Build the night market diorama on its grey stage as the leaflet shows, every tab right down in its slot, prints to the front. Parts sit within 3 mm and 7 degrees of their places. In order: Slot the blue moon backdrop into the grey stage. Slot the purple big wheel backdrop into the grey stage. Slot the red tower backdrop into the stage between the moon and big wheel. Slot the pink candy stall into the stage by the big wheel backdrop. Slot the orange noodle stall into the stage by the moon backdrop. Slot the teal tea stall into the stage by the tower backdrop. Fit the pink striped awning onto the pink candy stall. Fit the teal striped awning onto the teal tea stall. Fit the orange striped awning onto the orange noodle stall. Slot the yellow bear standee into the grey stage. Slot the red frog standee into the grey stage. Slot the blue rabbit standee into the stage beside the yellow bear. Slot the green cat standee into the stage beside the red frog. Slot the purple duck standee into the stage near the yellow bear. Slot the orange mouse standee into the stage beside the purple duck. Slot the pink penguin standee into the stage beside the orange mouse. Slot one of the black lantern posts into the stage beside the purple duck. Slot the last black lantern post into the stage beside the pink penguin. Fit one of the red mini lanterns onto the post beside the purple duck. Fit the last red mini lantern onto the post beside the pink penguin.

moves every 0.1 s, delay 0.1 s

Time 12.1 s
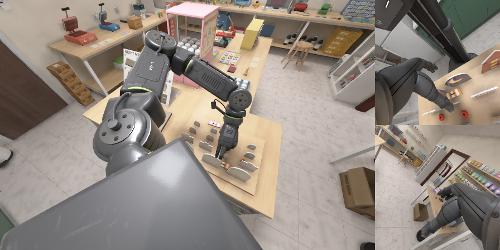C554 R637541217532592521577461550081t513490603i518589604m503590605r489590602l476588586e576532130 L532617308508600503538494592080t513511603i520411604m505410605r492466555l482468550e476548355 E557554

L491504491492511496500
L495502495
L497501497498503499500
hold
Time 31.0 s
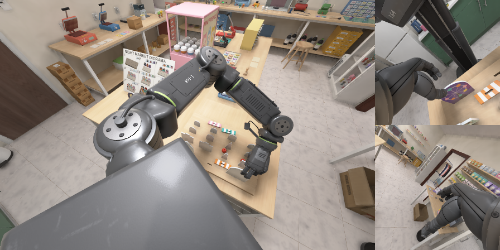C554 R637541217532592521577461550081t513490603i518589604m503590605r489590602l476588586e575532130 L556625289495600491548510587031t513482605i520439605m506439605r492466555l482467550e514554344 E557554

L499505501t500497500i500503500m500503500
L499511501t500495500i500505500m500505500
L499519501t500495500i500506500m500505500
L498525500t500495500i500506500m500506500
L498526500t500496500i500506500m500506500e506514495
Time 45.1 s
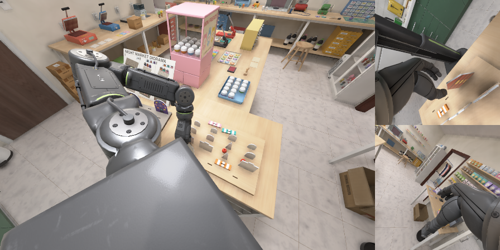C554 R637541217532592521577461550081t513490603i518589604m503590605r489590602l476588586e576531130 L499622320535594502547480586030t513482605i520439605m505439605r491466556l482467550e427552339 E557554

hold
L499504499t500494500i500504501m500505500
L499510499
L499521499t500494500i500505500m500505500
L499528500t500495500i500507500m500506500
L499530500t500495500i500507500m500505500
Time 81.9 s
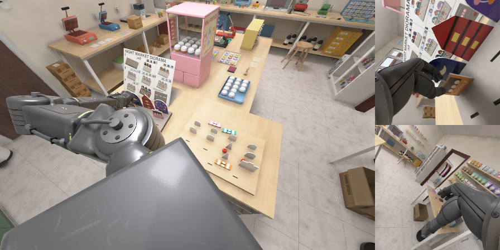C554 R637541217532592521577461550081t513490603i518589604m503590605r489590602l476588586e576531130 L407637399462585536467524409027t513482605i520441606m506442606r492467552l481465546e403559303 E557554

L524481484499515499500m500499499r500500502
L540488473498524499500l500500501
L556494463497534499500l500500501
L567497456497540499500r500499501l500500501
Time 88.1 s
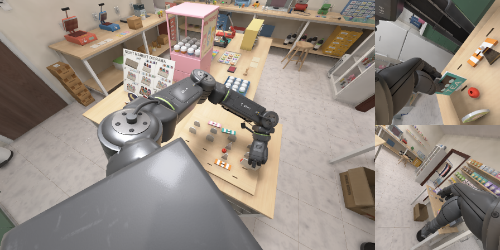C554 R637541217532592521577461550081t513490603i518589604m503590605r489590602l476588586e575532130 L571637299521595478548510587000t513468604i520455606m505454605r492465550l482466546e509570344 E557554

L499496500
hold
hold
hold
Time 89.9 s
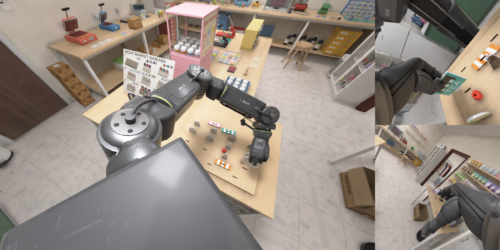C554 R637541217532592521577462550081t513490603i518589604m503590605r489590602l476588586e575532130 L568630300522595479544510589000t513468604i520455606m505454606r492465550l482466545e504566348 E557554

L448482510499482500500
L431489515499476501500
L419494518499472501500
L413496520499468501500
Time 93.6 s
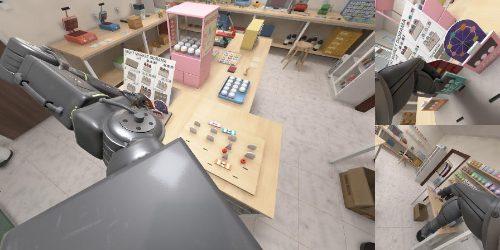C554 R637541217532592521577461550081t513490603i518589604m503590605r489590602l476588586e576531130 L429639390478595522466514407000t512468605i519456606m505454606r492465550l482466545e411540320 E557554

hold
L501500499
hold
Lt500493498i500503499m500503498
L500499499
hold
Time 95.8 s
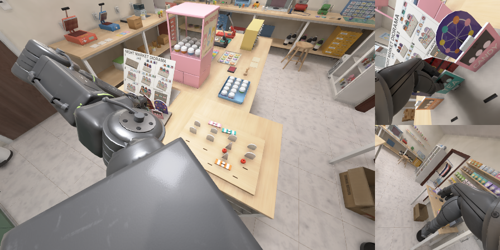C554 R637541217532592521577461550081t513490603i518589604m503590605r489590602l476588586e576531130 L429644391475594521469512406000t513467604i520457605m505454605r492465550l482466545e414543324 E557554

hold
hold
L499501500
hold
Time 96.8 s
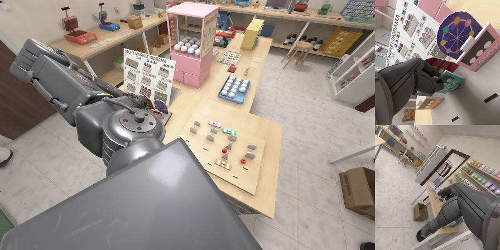C554 R637541217532592521577461550081t513490603i518589604m503590605r489590602l476588586e576531130 L429643391475594521468512406000t513468605i520456605m506454605r492465550l482466545e414542324 E557554

hold
L500498499
hold
hold
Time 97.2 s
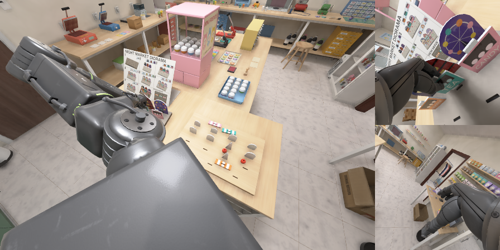C554 R637541217532592521577461550081t513490603i518589604m503590605r489590602l476588586e576531130 L429642391475594521468512406000t513468605i520456605m506454605r492465550l482466545e413541323 E557554

L499499500498498497500
L498499500497497494500
L497499500496496493500
L498500499496496493500
L498500499
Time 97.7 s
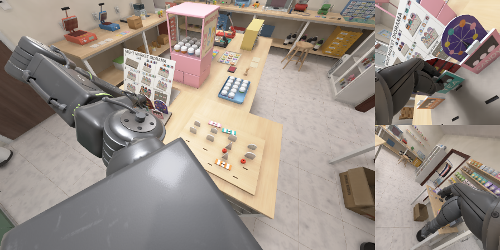C554 R637541217532592521577461550081t513490603i518589604m503590605r489590602l476588586e576531130 L429642391479596517472511405000t513468605i520456605m506454605r492465550l482466545e413540323 E557554

hold
hold
hold
L500501500499499499500
L499503500t502492498m500503499
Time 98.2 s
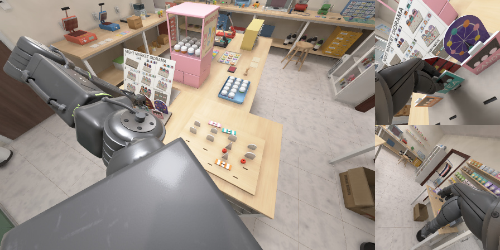C554 R637541217532592521577461550081t513490603i518589604m503590605r489590602l476588586e576531130 L429642390482597515474510404000t513468605i520456605m506454605r492465550l482466545e413540323 E557554

L499505500
L499506500
L500505499
L500504499
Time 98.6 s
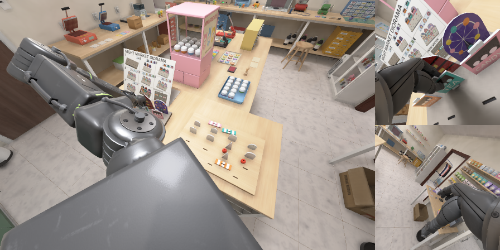C554 R637541217532592521577461550081t513490603i518589604m503590605r489590602l476588586e576531130 L428644391483598514475509404000t513468605i520456605m506454606r492465550l482466545e413542323 E557554

L500503499
hold
hold
hold
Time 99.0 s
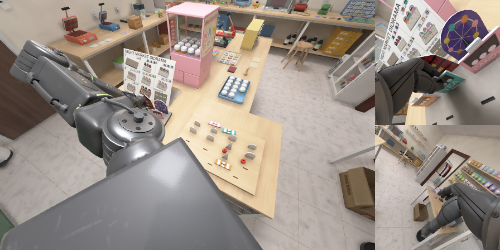C554 R637541217532592521577461550081t513490603i518589604m503590605r489590602l476588586e576531130 L429645391483598514475509404000t513468605i520456605m506454606r492465550l482466545e413543323 E557554

Lt502490497m499505498
L500500499t503486495i498507498m499507497
L500501499t503483493i498508497m499508496r500499499l500499499
L500503499i497509497r500499498
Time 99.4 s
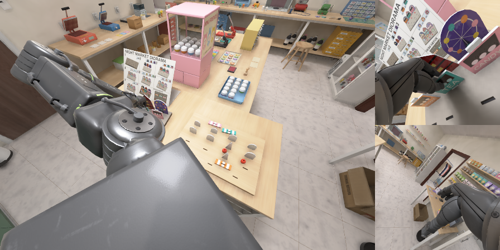C554 R637541217532592521577461550081t513490603i518589604m503590605r489590602l476588586e576531130 L429645391483598514475509404000t513467605i520456606m506454605r492465549l482466545e413543324 E557554

L500504499l500499499
L500504500l500500499
hold
hold
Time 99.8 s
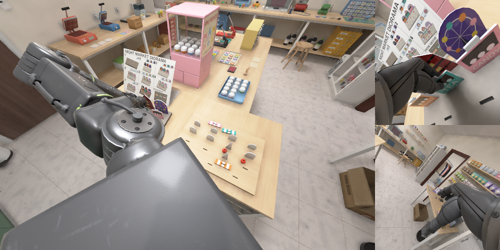C554 R637541217532592521577461550081t513490603i518589604m503590605r489590602l476588586e576531130 L429646391483598514475509404000t513467605i519456606m506454605r492464548l481465543e414544324 E557554

hold
L499500499502500499500t503488495i499506497m499506497
L499499498505500498500t501496499i500502499m500502499
L499498498507500497500t500501500i500499500m500499500
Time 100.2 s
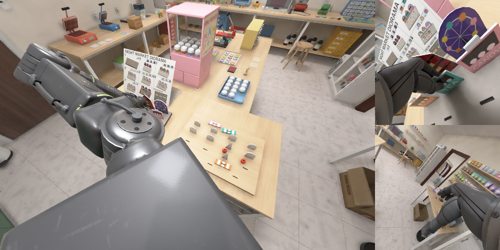C554 R637541217532592521577461550081t513490603i518589604m503590605r489590602l476588586e576531130 L428646391483597516475511404000t512467605i519456606m505454605r492464548l481465543e412545323 E557554

L499498498509500496500t500501500i500498500m500498500
L499498498509500496500t500501500i500498500m500498500
L499496498508500497500t500502500i500498500m500498500
L500488498t500505500i499493500m500495500r500500501l500500501
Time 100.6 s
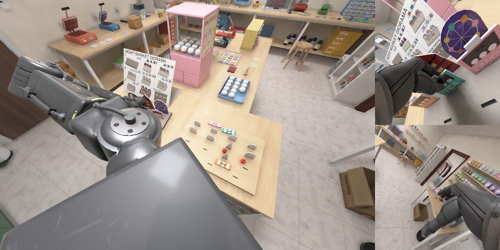C554 R637541217532592521577461550081t513490603i518589604m503590605r489590602l476588586e576531130 L428646391487596524475520405004t512469605i519454606m505452606r492464548l481465543e409548318 E557554

L501478498503500499500t500510500i500489500m500490500r500501504l500501503
L502466497501500499500t500514500i500486500m500486500r500501503
L506458494500501499500t500510500i501489500m500490500r500502503l501501504
L514458489499501499500r500502503l501501503
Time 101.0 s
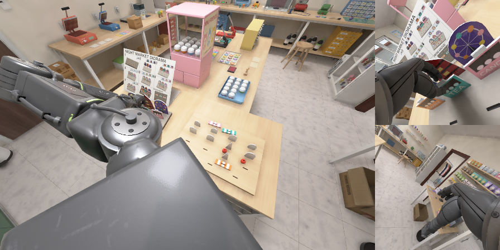C554 R637541217532592521577461550081t513490603i518589604m503590605r489590602l476588586e576531130 L429637390488596527476523406030t512482605i519440606m506439606r492466551l482466546e407543313 E557554

L526462483498502499500l501501503e506460496
L543474476497503498500r500500502e509467503
L557487469496503498500e511478510
L569500464496504497500r500500501l500500501e513492519
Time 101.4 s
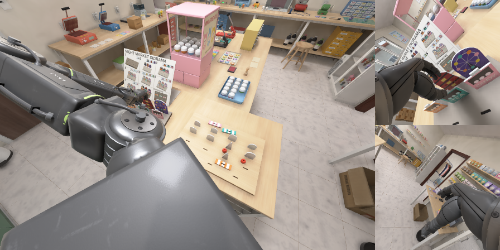C554 R637541217533592521577461550081t513490603i518589604m503590605r489590602l476588586e576531130 L441627383490596525474521406033t512484605i520437606m505437606r492467554l482467549e409532313 E557554

L576509463495504497500r500500501e515503528
L581513465495504497500e520515537
L583515468494504497500e524525542
L585515473494504497500r500499501
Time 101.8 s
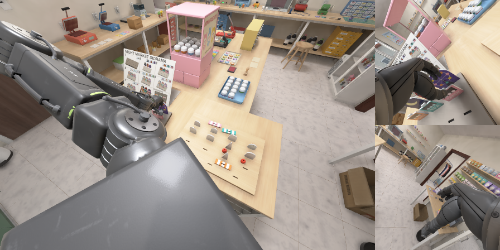C554 R637541217532592521577461550081t513490603i518589604m503590605r489590602l476588586e576531130 L466630372494598520471517406034t512484605i520437606m505437606r492467555l482467550e415535324 E557554

L587515478494505498500
L588514483494505498500
L589514488495504498500
L590513493495504497500
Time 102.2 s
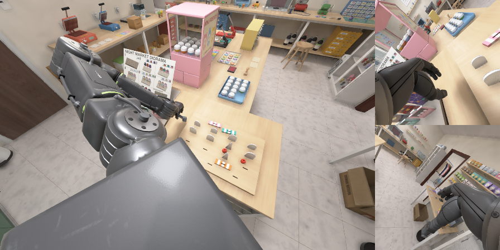C554 R637541217532592521577461550081t513490603i518589604m503590605r489590602l476588586e576531130 L495635366497599514467512407034t512484605i520437606m505437606r492466556l482467550e428548339 E557554

L590513497495504497500
L590513500495504497500
L588513503495504498500
L579515504496504498500e566529517
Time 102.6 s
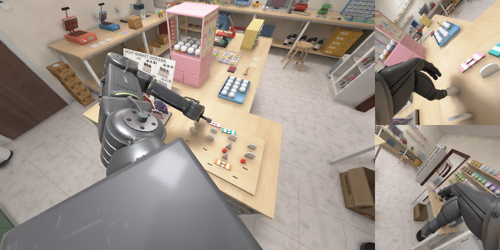C554 R637541217532592521577461550081t513490603i518589604m503590605r489590602l476588586e576531130 L524640366500600508463507407034t512484605i520437606m505437606r492466556l482467550e448562350 E557554

L566517505497503498500
L545518504498502498500
L525518503
L510516502
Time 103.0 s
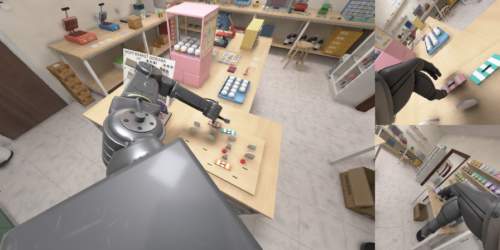C554 R637541217532592521577462550081t513490603i518589604m503590605r489590602l476588586e575532130 L541646367501600504461505408034t512484605i520437606m505437606r492466556l482467550e463569352 E557554

L502513501
L500509501
L499505500
hold
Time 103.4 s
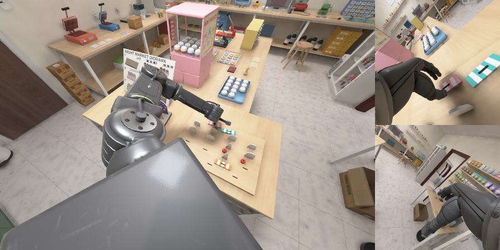C554 R637541217532592521577461550081t513490603i518589604m503590605r489590602l476588586e576532130 L542650368502600505461505408034t512484605i520437606m505437606r492466556l482467550e466571352 E557554

hold
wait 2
L499500500
L499503500
L499507500
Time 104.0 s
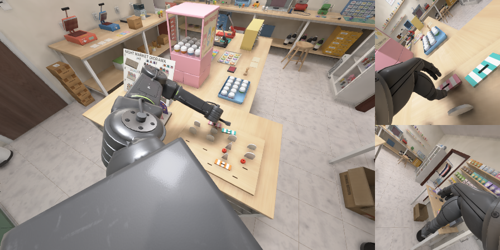C554 R637541217532592521577461550081t513490603i518589604m503590605r489590602l476588586e576532130 L542650368502600505461505408034t512484605i520437606m505437606r492466556l482467550e466571352 E557554

L499511500
L499513499
L499513499
L499511499
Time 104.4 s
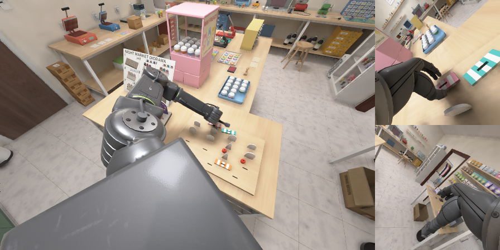C554 R637541217532592521577461550081t513490603i518589604m503590605r489590602l476588586e576532130 L542654368502600505460505408034t512484605i520437606m505437606r492466556l482467550e467573352 E557554

L499509500
L499506500
hold
hold
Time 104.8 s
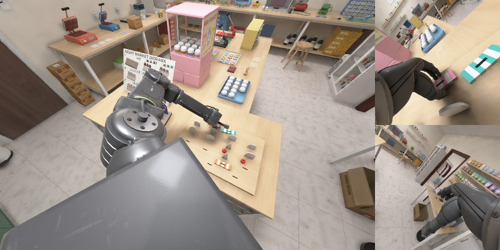C554 R637541217532592521577461550081t513490603i518589604m503590605r489590602l476588586e575532130 L542657368502600505461505408034t512484605i520437606m505437606r492466556l482467550e467574351 E557554

hold
Lt501496500i500504500m500503500
Lt501494500i500506500m500506500
Li500506500
Lt500494500i500506500m500506500
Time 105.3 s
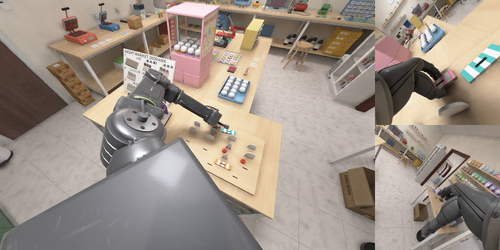C554 R637541217532592521577461550081t513490603i518589604m503590605r489590602l476588586e576532130 L542657368502600505460505408025t513479605i520442606m505442606r492466556l482467550e467574351 E557554

Lt500499500i500506500m500506500
Lt500496499i500503499m500502499
Lt501490497i500504498m500504498r500500498l500500499
Lt502483495i499505498m499505497l501500498
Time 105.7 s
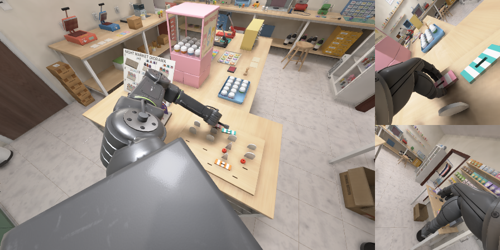C554 R637541217532592521577461550081t513490603i518589604m503590605r489590602l476588586e576532130 L542657368502600505461505408022t513480605i520444605m506444606r492466555l482467550e467574351 E557554

Lt502483495i499507498m499506497r500500497
L499498500i499508498m499508497l501500498
L499495500r500500498l500500498
L499491500t501485496r499500498l500500498
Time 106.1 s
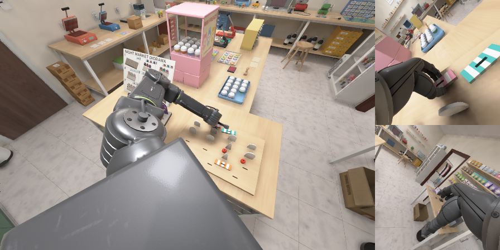C554 R637541217532592521577461550081t513490603i518589604m503590605r489590602l476588586e575532130 L542657368502600505460505408021t513478604i520444605m505444605r492466552l483467547e467574351 E557554

L499488499r499500498l500500498
L499485499
L499484499r500500498l500500498
L500484500
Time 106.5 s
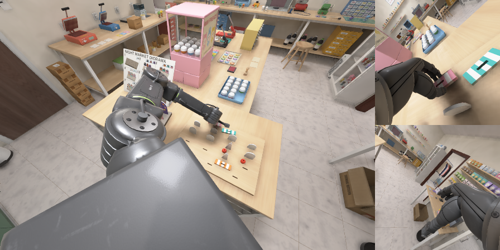C554 R637541217532592521577461550081t513490603i518589604m503590605r489590602l476588586e575532130 L542652368502600505460505408021t513478604i520444605m505444605r491466550l482467545e466572352 E557554

L500486500
L500489500r500499498l500499499
L499493500
hold
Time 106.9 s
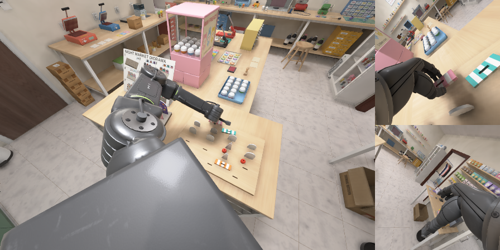C554 R637541217532592521577461550081t513490603i518589604m503590605r489590602l476588586e575532130 L542649368502600505460505408021t513478604i520444605m505444605r492466548l482466544e465571352 E557554

hold
hold
L498493499
L495488500
L490483501
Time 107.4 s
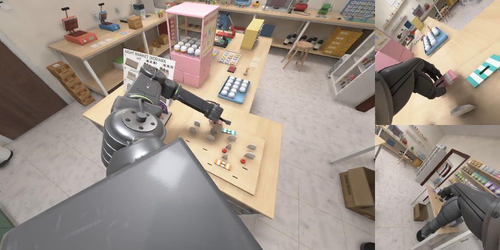C554 R637541217532592521577461550081t513490603i518589604m503590605r489590602l476588586e575532130 L542648368502600505461505408021t513478604i520444605m505444605r492465548l482466544e464570352 E557554

L482482502
L465481505
L446479508
L430478510500499500500
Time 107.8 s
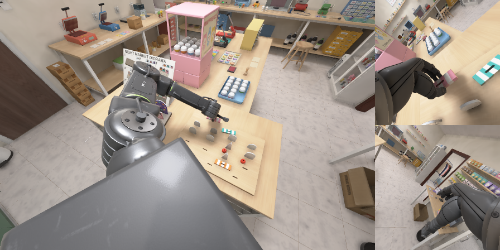C554 R637541217532592521577462550081t513490603i518589604m503590605r489590602l476588586e575532130 L535642369502600505460505408021t513478604i520444605m505444605r492465548l482466544e454565351 E557554

L422477510
L418477511499499499500
L417477511e434457462
L416477511e439459455
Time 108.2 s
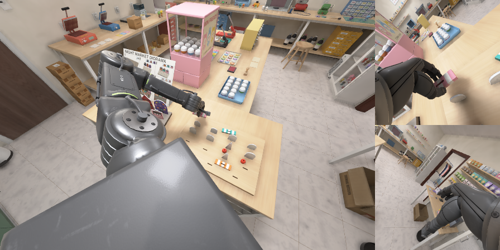C554 R637541217532592521577461550081t513490603i518589604m503590605r489590602l476588586e576532130 L511635372503600505461505408021t513478604i520444605m505444605r492465548l482466544e432552342 E557554

L416476511500499500500
L415477511
L416477511500499500500
L418481511500499500500
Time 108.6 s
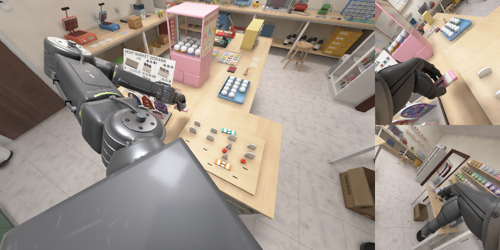C554 R637541217532592521577461550081t513490603i518589604m503590605r489590602l476588586e576531130 L484627377503600505462505408021t513478604i520444605m505444605r492465548l482466544e416539326 E557554

L422487511
L433500509500499500500
L447512507t500484496i499509498m500507498r500499499l500499499
L465522505500499500500
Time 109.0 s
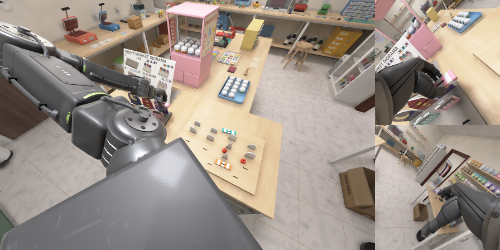C554 R637541217532592521577461550081t513490603i518589604m503590605r489590602l476588586e576531130 L460625380503600505463506407021t513478604i520444605m505444605r492465548l482466543e411532317 E557554

L479526502
L489523501
L495518500
L498511499
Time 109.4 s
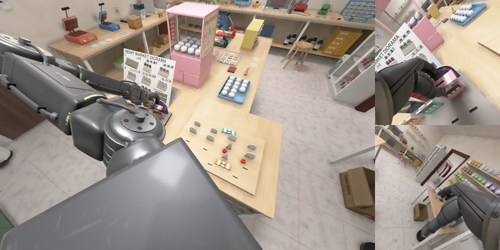C554 R637541217532592521577461550081t513490603i518589604m503590605r489590602l476588586e576531130 L453631381504600504463506407021t511478605i520445606m505444606r492465547l482465543e410536316 E557554

L500506499
L500503499
hold
hold
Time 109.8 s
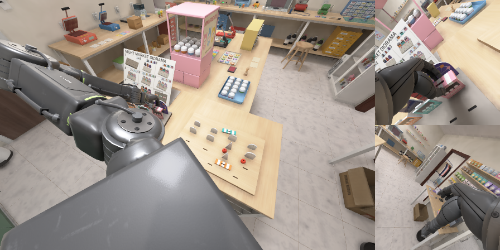C554 R637541217532592521577461550081t513490603i518589604m503590605r489590602l476588586e576531130 L452635381503600504463505407021t511478605i520445606m505444606r492465547l482465543e409539316 E557554

Lt503484495r500499500
hold
hold
L500500500500497500500
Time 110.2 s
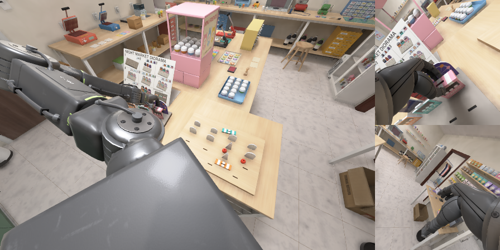C554 R637541217532592521577461550081t513490603i518589604m503590605r489590602l476588586e576531130 L452635381503600505463505407021t512478604i520444606m505444606r492464547l482465543e409539316 E557554

L500501501499495501500
L500501501499493501500
L501501501499494501500
L501502501
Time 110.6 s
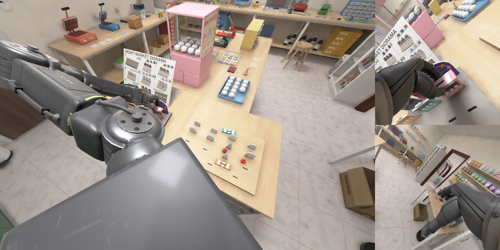C554 R637541217532592521577461550081t513490603i518589604m503590605r489590602l476588586e576531130 L452635381502600504468504405021t512478604i520444606m505444606r492464547l482465543e410540317 E557554

L500503500
L500504500
L500504499
L500505499
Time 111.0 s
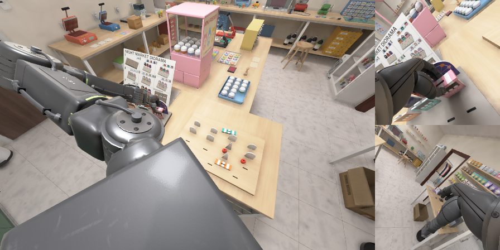C554 R637541217532592521577461550081t513490603i518589604m503590605r489590602l476588586e576531130 L453636382502600504471504404021t512478604i520444606m505444606r492464547l482465543e410541318 E557554

L499506499
L499506500
L499506500
L500505499
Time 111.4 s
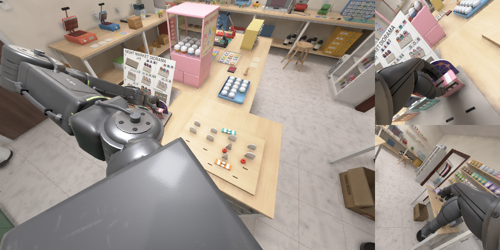C554 R637541217532592521577461550081t513490603i518589604m503590605r489590602l476588586e576531130 L453638382502600504471504404021t512478604i520444606m505444606r492464547l482465543e410543318 E557554

L500503499
L500502499
hold
hold
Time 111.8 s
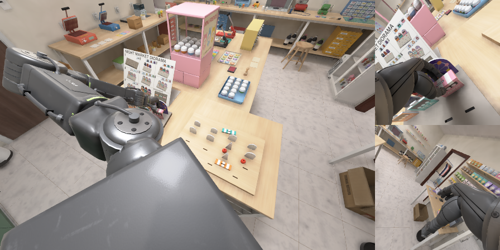C554 R637541217532592521577461550081t513490603i518589604m503590605r489590602l476588586e576531130 L453640382502600504471504404021t512478604i520444606m505444606r492464547l482465543e410544318 E557554

hold
L499499499503500499500t501492499i499505499m500504499
L499499499506500498500t500501500i500501500m500501500
L499498499508500497500i500499500m500499500
L499498498510499496500t500501500i500498500m500498500
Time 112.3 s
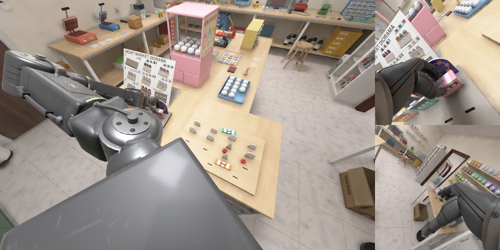C554 R637541217532592521577461550081t513490603i518589604m503590605r489590602l476588586e576531130 L452639382503600507471508405023t512480605i520444606m505444606r492464547l482465543e407547315 E557554

L499498497510500496500t500501500i500497500m500497500
L500496497509500496500t500502500i500497500m500497500
L500489497506500497500t500504500i500494500m500495500r500502502l500500502
L501481498i500496500r500502503l500501503
